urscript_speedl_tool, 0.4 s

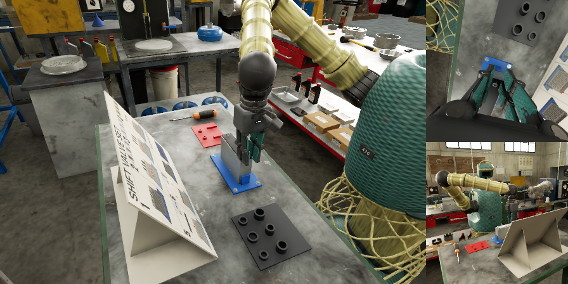R 101 431 538, 1 100 -2, -92 0 -40, 21. Camera 554, 0 59 81, 100 -1 0

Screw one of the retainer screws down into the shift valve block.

speedl(in_tool([-0.010, -0.026, -0.001, 0.05, 0.00, -2.08]), a=5)
rq_move(208)
